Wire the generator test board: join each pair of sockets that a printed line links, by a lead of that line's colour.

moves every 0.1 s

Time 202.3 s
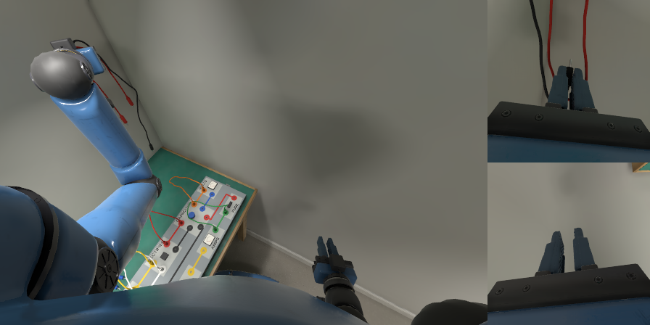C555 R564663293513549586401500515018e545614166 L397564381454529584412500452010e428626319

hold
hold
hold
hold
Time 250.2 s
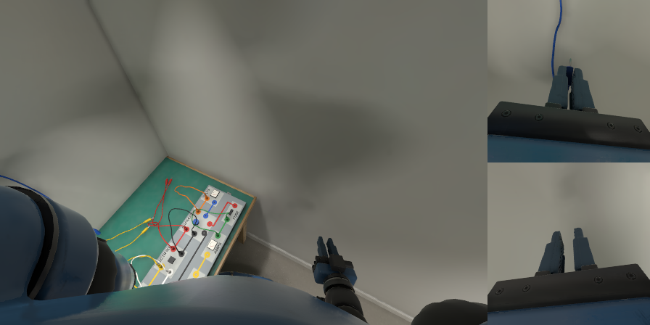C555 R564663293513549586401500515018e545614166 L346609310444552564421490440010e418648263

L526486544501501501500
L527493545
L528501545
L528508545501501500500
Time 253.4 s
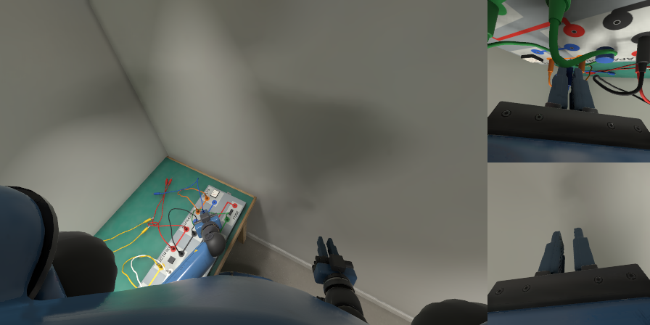C555 R564663293513549586401500515018e545614166 L457711333467564570410499457010e430648232

L501511500
hold
hold
hold
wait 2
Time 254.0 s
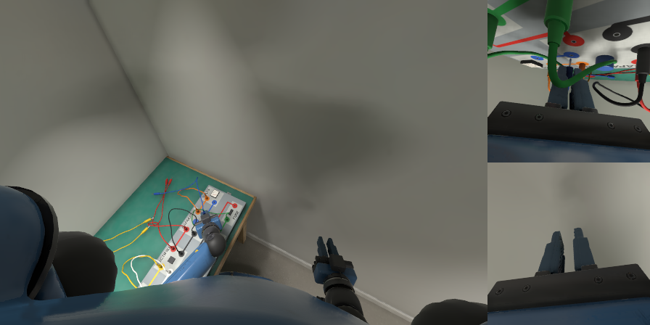C555 R564663293513549586401500515018e545614166 L457713333467564569410500457010e431649232

L500500499
L500502499501501500500
L500504499
L500504499
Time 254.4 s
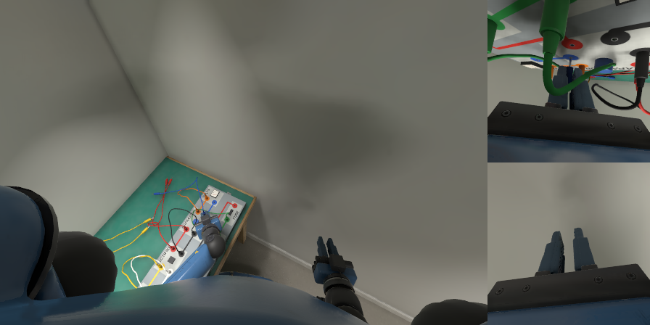C555 R564663293513549586401500515018e545614166 L457714332467563570409500458010e430649232

L500504500499500500500
L500504500
L500503500
hold
hold
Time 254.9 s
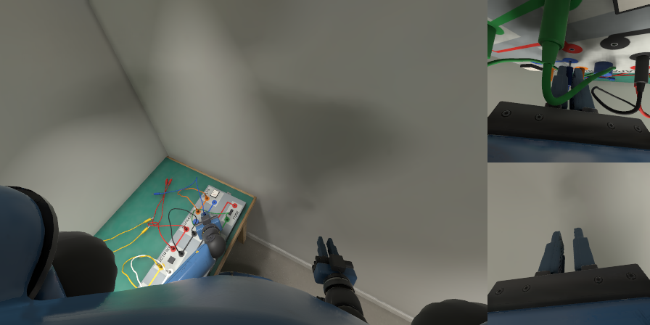C555 R564663293513549586401500515018e545614166 L457715333467564570409500458010e431649233

L500506500
L500511500499500499500
L500512500498500499500
L500511500496500498500
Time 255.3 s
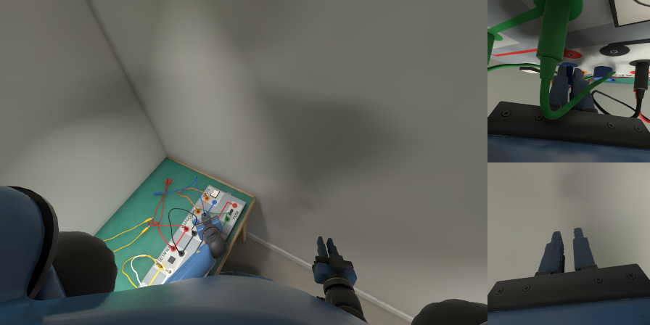C555 R564663294513549586401500515018e545614167 L457717333467563570410500457010e431649234

L500509500497500499500
L500507500500500500500
L500504500
L500500499
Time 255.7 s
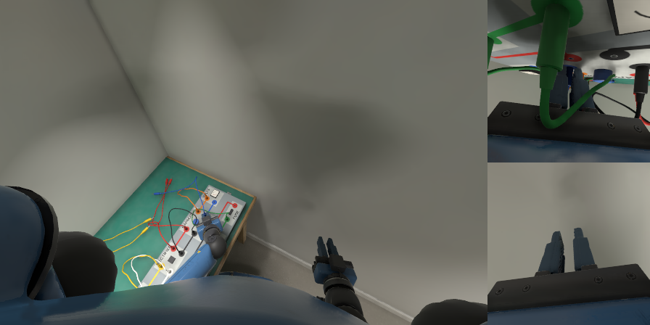C555 R564663293513549586401500515018e545614166 L457718333467563570410500457010e432649234

L500499499
hold
hold
L500499499500500500510
